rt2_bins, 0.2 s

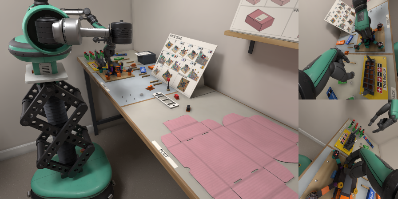R 360 134 92, 1 -1 -100, 1 100 -1, 7, tips 15 35 124, 24 59 125, 6 56 124, -10 40 57, -21 40 52. L 384 353 185, 0 0 -100, -64 77 -1, 21, tips 15 -22 125, 16 -72 125, 6 -44 75, -10 -40 66, -21 -39 60. Base. Camera 2 -1163 494, 40 79 -47, 89 -46 -1

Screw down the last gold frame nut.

0 127 128 127 127 128 68 255 128 128 128 128 128 128 128 128 128 128 128 128 128 128 128 128 128 128 128 128 128 200 128 128 128 128 128 128 128 128 128 128 128 128 128 128 128 128 128 128
